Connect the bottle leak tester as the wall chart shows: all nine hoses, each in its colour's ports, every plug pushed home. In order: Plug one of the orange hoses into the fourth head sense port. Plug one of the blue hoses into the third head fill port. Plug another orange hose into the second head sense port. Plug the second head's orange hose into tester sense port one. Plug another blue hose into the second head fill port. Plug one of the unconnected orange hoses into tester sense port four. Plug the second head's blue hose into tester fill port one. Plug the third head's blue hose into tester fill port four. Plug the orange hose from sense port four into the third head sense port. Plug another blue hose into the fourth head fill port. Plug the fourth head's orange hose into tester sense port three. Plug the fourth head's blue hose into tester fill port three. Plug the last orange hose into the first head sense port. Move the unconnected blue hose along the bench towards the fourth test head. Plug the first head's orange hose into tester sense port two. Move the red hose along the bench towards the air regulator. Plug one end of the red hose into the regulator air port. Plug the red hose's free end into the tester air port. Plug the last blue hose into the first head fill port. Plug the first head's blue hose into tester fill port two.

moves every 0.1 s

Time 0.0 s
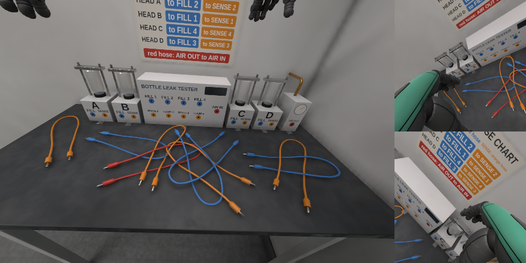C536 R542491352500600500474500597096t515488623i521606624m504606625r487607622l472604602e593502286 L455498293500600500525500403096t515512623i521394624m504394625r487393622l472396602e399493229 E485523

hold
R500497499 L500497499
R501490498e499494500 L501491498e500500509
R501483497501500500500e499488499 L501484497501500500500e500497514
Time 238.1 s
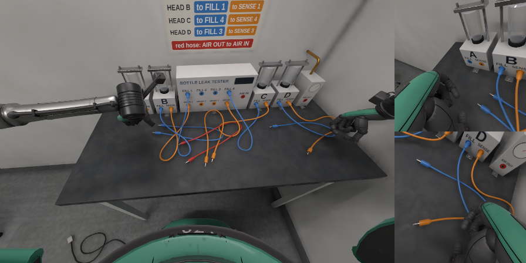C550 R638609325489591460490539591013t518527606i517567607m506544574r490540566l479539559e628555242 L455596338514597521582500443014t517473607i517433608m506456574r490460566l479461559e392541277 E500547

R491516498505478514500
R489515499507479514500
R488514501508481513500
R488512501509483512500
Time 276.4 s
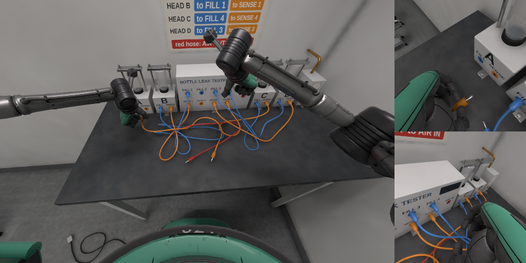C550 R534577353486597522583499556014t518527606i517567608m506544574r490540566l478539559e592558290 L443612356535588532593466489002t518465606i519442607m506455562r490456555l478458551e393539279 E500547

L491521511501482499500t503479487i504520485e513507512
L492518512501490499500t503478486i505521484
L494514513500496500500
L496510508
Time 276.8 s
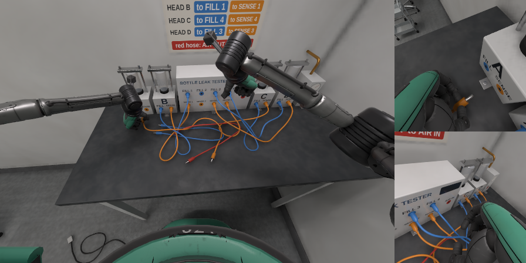C550 R534578353486597521582499557014t518527606i517567608m506544574r490540566l478539559e592558290 L439620361531587538593465505002t519465606i519443607m506455562r490456555l478458551e398542283 E500547

Lt502480488i504519485
Lt502482490i504518487
Lt501486493i503514490m500500499l500500499
Lt501491496i502510493
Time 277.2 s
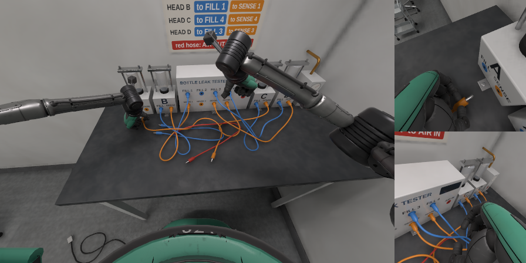C550 R534578353486597521583499556014t518527606i517567608m506544574r490540566l478539559e592558290 L439622362530588538594465506002t519465606i519443607m506455562r490456555l478458550e398543283 E500547

hold
L501499495t500491496
L502497487500501501500
L504496480499504504500
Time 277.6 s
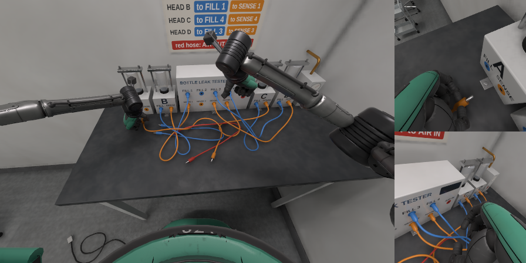C550 R534578353486597521583499556014t518527606i517567608m506544574r490540566l478539559e592558290 L439621359530588538594466505002t518465606i520443607m506455561r490456555l478458550e397542282 E500547

L505497474498507508500
L505499470497510512500t501489495i501511492m500500501l500500501
L506501468496512515500t501487494i501514491e500495501
L506503470496512515500t502485492i502516489
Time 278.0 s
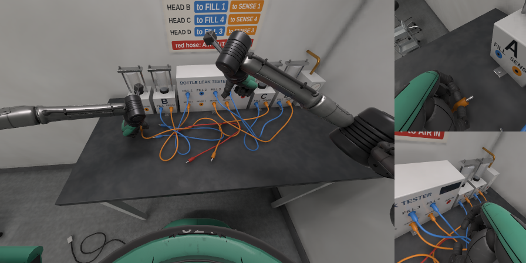C550 R534578353486597521583499556014t518527606i517567608m506544574r490540566l478539559e592558290 L441621347520593531598481493002t518465606i520443607m506455562r490456555l478458550e396541281 E500547

L505507474497510514500t502482491i502517487
L504510479498508512500t502483491
L503513485499506509500t502485492i503515489
L501514491499504505500t501490495i502511492m500500499l501500500
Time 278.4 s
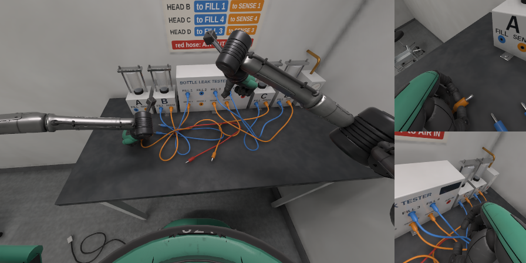C550 R534578353486597521583499556014t518527606i517567608m506544574r490540566l478539559e592558290 L442625338507596526598498481002t519465606i519443607m506455562r490456555l478458551e398542283 E500547

L500512495t501491496i502510493
L500508498t500495498i501505497m501500500
L500504499t499500500i500501500m500500501l499500500
Lt499501500i500499500
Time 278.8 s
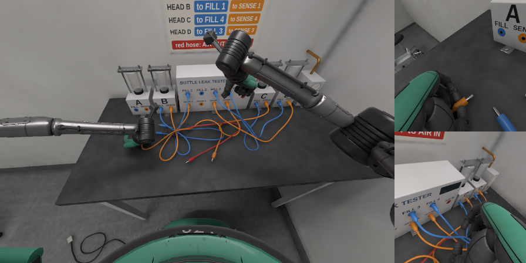C550 R534578353486597522583499557014t518527606i517567608m506544574r490540566l478539559e592558290 L442628337506597526598500479003t519466606i518442608m507455562r490456555l478458550e398544283 E500547

Lt500502501i500499500
Lt500503500i500499499
Lt500503500i500498499
Lt499507501i499493500m500501504r500502504l501500502
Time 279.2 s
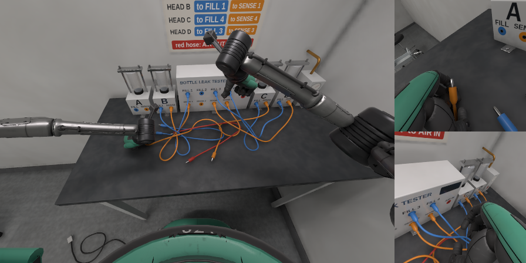C550 R534578353486597521583499557014t518527606i517567608m506544574r490540566l478539559e592558290 L442629336506597525598500479006t519469606i518440607m506455563r490456555l477458550e398544283 E500547

Lt498504500m500502507r500501503l501501504
Lt498503500m500502508r500502506l501502506
Lm500500506r500501503l502503504
Lm500499505l501502503
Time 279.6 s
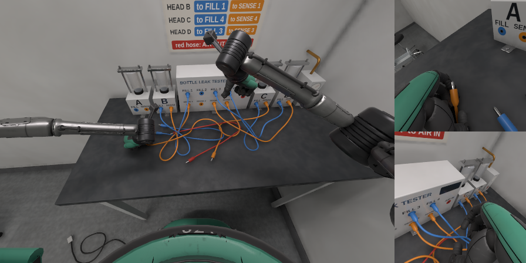C550 R534578353486597521583499556014t518527606i517567608m506544574r490540566l478539559e592558290 L442628336506597525598500479014t517473606i517433608m506457571r490459561l478460556e398544283 E500547

Lm500500503r500500502l501501503
L500497500m500500503l500500502
L500493499r500500502
L500488498r500500502l500500501e498492499
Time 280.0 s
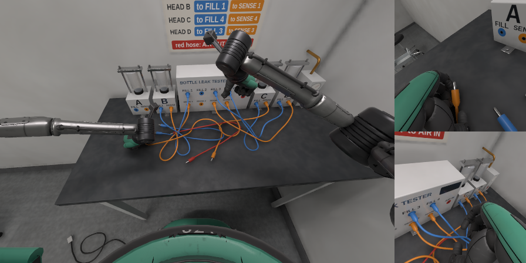C550 R534578353486597521583499556014t518527606i517567608m506544574r490540566l478539559e592558290 L442627336506597525598500479014t517474606i517433608m506457575r490459563l479461559e398544283 E500547

L500484496
L500483493r500500502
L500483490r500501501
L500485488m500499500
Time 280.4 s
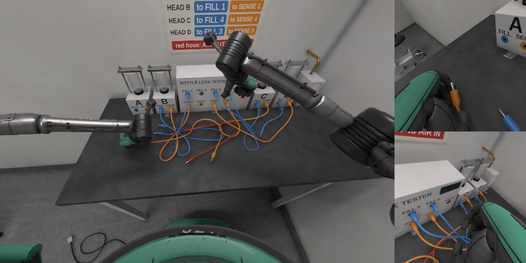C550 R534578353486597521583499556014t518527606i517567608m506544574r490540566l478539559e592558290 L442620334506597526598500479014t517474606i517433608m506457575r490459565l479461559e396540281 E500547

L500489487r500501501
L500493490m500500499
hold
hold
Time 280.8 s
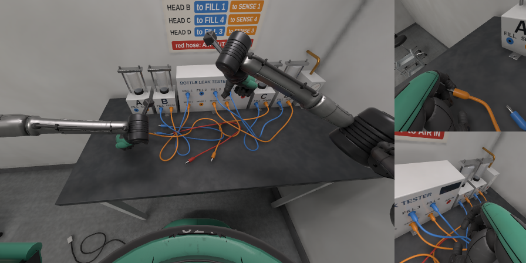C550 R534578353486597521583499556014t518527606i517567608m506544574r490540566l478539559e592558290 L442617330506597526598500479014t517474606i517433608m506456574r490460566l479461559e394540279 E500547

hold
hold
L499504499
L498508498
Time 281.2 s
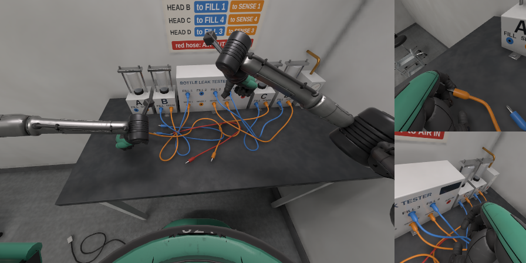C550 R534578353486597521583499556014t518527606i517567608m506544574r490540566l478539559e592558290 L442618330506597525598500479014t517474606i517433608m506456574r490460566l479461559e394540279 E500547

L496512497
L494514495
L491514491e497502496
L489511488e493501492
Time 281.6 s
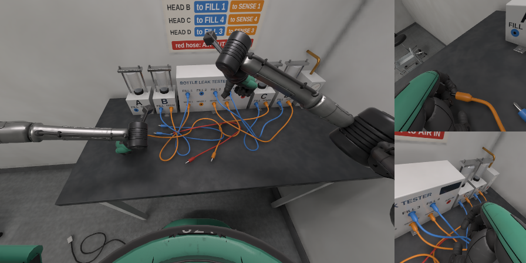C550 R534578353486597521583499556014t518527606i517567608m506544574r490540566l478539559e592558290 L439624327505597525598500479014t517474606i517433608m506456574r490460566l479461559e393541278 E500547

L487506486e488505485
L486501484500499500500t500499500e486506481
L486494485500494500500e489503484
L488487488500489500500
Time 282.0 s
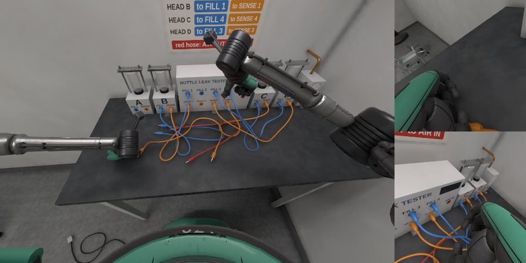C550 R534578353486597522582499557014t518527606i517567608m506544574r490540566l478539559e592558290 L433624321505597526599500483014t517473606i517433608m506456574r490460566l479461559e388543271 E500547

L493483491500485500500
L496481494500484500500
L498482497500486500500
L499483499500488501500
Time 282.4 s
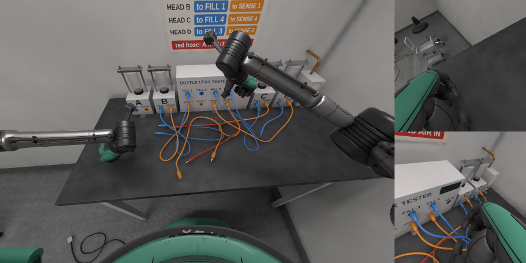C550 R534578353486597521583499556014t518527606i517567608m506544574r490540566l478539559e592558290 L431617318499596527600499504014t517473606i517433608m506456574r490460566l479461559e387542270 E500547

L500485500499491501500
L500488500499494500500
L500493500
L500498500500499500500
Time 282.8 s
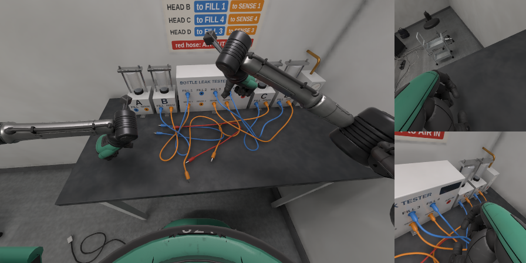C550 R534578353486597521583499556014t518527606i517567608m506544574r490540566l478539559e592558290 L431612318497597526599500514013t517473606i517433608m506456574r490460566l479461559e388541272 E500547

hold
hold
hold
L507493498501507500500
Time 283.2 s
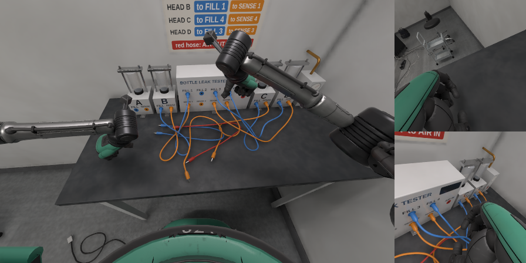C550 R534578353486597521583499556014t518527606i517567608m506544574r490540566l478539559e592558290 L431612318496597526599500514013t517473606i517433608m506456574r490460566l479461559e388541272 E500547

L513487496501514500500
L518486496501521500500
L521489499501527500500
L524490509501532500500
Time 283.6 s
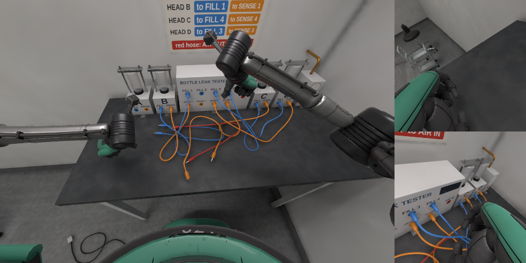C550 R534578353486597521583499556014t518527606i517567608m506544574r490540566l478539559e592558290 L437607317503596527600500490013t517473606i517433608m506456574r490460566l479461559e387539270 E500547

L527492518501535499500e497491496
L528494522502536499500e496491495
L526495520502537499500e494494490
L523496515502537498500e491497483
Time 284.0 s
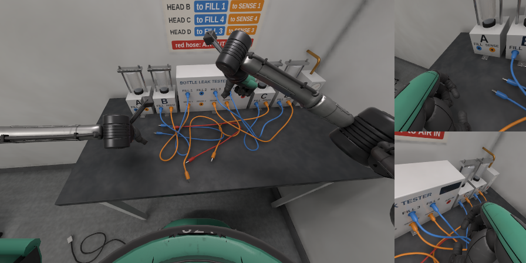C550 R534578353486597521583499556014t518527606i517567608m506544574r490540566l478539559e592558290 L450604325518596522578500437013t517473606i517433608m506456574r490460566l479461559e385536268 E500547

L521497509502537498500e489499479
L518499502502537498500e489500476
L517500497501536498500e487501474
L517500490501536497500e489500474
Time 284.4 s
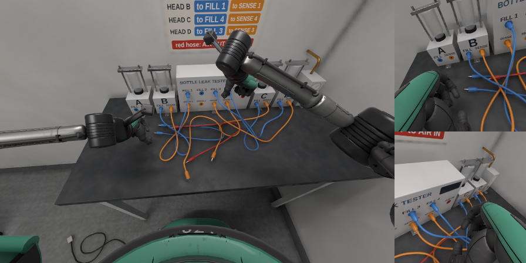C550 R534578353486597521583499557014t518527606i517567608m506544574r490540566l478539559e592558290 L459603327529595510534500406013t517473606i517433608m506456574r490460566l479461559e380536259 E500547

L518502484500536497500e491498478
L520503477500537497500
L522504472500537497500
L524505468500536497500
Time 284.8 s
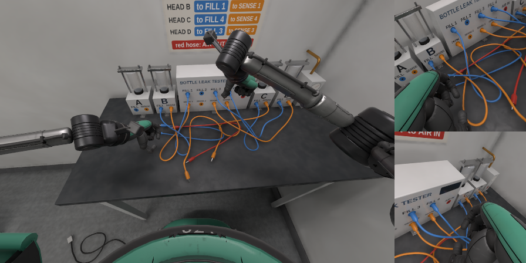C550 R534578353486597521583499557014t518527606i517567608m506544574r490540566l478539559e592558290 L466604318532594495487500401013t517473606i517433608m506456574r490460566l479461559e378536252 E500547

L525507467499536498500
L525509474499536498500
L525511483499536498500
L523513490498533498500
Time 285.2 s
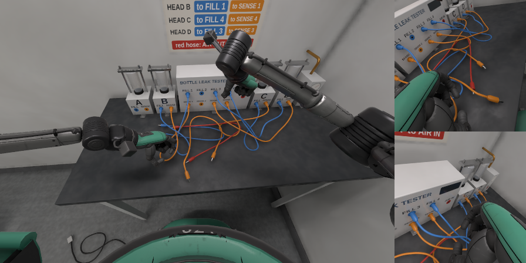C550 R534578353486597522583499556014t518527606i517567608m506544574r490540566l478539559e592558290 L477608306527594479438500422013t517473606i517433608m506456574r490460566l479461559e380535259 E500547

L521514494498530499500e520498539
L519515496498527499500
L517515496499523499500
L515518495500515499500
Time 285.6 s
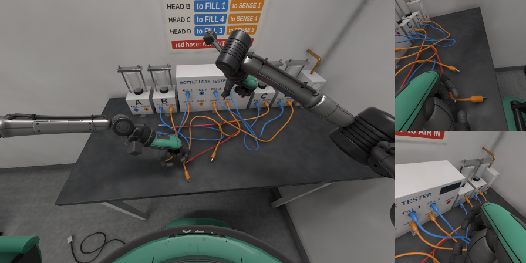C550 R534578353486597521583499556014t518527606i517567608m506544574r490540566l478539559e592558290 L486615302515593466409499459013t517473606i517433608m506456574r490460566l479461559e389536273 E500547

L512518496500506499500
L507512498
L502504499500500500500
hold
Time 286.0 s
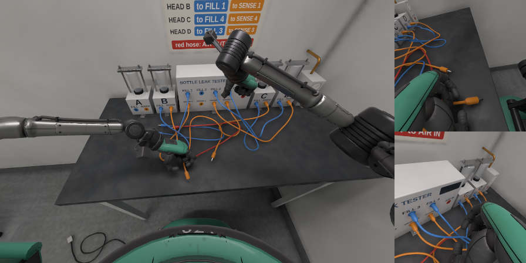C550 R534578353486597522583499556014t518527606i517567608m506544574r490540566l478539559e592558290 L489620301513593465407500464013t517473606i517433608m506456574r490460566l479461559e392540277 E500547

hold
L503500497505500502500
L505501495509500504500
L506502494512500504500
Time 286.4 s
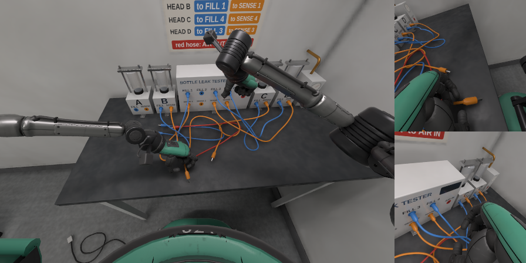C550 R534578353486597521583499556014t518527606i517567608m506544574r490540566l478539559e592558290 L490621301511595471407499464013t517473606i517433608m506456574r490460566l479461559e393537278 E500547

L505503494513500505500e502496502
L504503494513500505500e500502500
L504504495513500505500e500506500
L504504496513500504500e501509500
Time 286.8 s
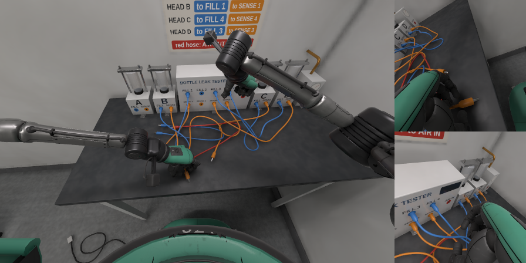C550 R534578353486597521583499556014t518527606i517567608m506544574r490540566l478539559e592558290 L492623299503600491407500464013t517473606i517433608m506456574r490460566l479461559e394537279 E500547

L503504497512500504500e501512499
L502506497510500503500
L502507499508500502500
L502508499
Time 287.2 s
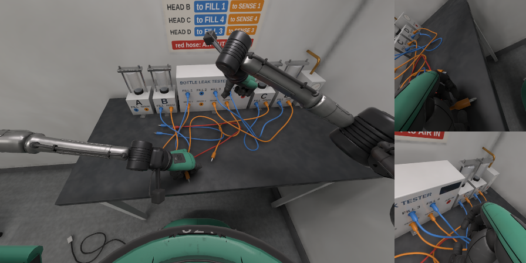C550 R534578353486597521583499556014t518527606i517567608m506544574r490540566l478539559e592558290 L493626299499600505407500464013t517473606i517433608m506456574r490460566l479461559e394543279 E500547

L502507499502500501500
L501504499
L500502499500500500500
hold
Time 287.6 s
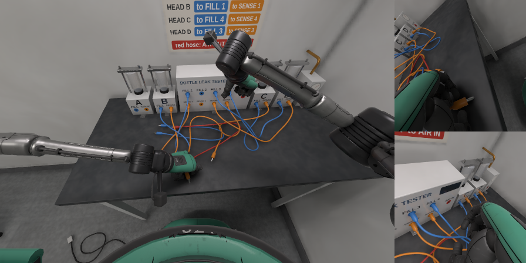C550 R534578353486597521583499556014t518527606i517567608m506544574r490540566l478539559e592558290 L493627298498600505407500464013t517473606i517433608m506456574r490460566l479461559e394545279 E500547

hold
Lt500498500i500503500
Lt501495500i501505500
Li501505500
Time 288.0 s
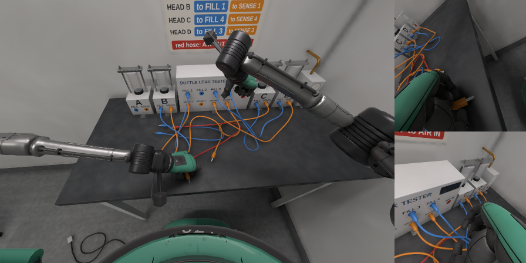C550 R534578353486597521583499556014t518527606i517567608m506544574r490540566l478539559e592558290 L493627298498600505407500464010t517471607i518436608m506456574r490460566l479461559e394545279 E500547

L500499500t500497500i500505500
Li500505500
Lt500499500i501505500
Lt500497500i500503500
